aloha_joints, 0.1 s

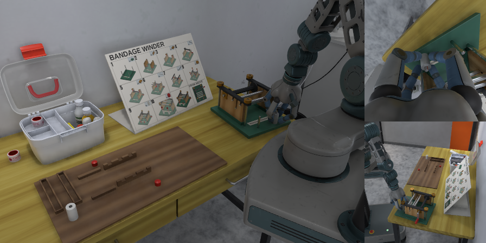R joints 117 -69 30 129 -5 10 -31, 240 -393 46, 20 -10 -98, 94 -27 22, 30, tips 0 -25 157, 25 0 158, 0 24 157, -25 0 158. Torso joints 583. Base. Camera 32 637 624, 44 -73 -52, -86 -52 0
[2.042, -1.200, 0.517, 2.249, -0.082, 0.166, -0.535, 0.19, 0.000, -0.025, 0.157, 0.025, 0.000, 0.158, 0.000, 0.024, 0.157, -0.025, 0.000, 0.158, 0.583, 0.000, 0.000, 0.000]

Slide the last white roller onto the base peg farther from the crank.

[2.041, -1.199, 0.499, 2.252, -0.082, 0.180, -0.534, 0.22, 0.000, -0.028, 0.157, 0.027, 0.000, 0.157, 0.000, 0.027, 0.157, -0.028, 0.000, 0.157, 0.583, 0.000, 0.000, 0.000]
